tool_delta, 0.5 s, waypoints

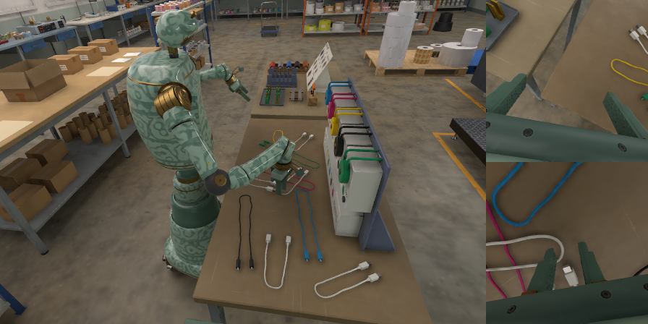R 122 781 875, -1 100 -1, -54 -2 -84, 32. L -9 637 1568, 65 75 7, 10 0 -100, 110. Base. Camera 1674, -3 58 81, 100 5 0

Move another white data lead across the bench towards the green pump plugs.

R501487508500500502500 L500500500 B500500500
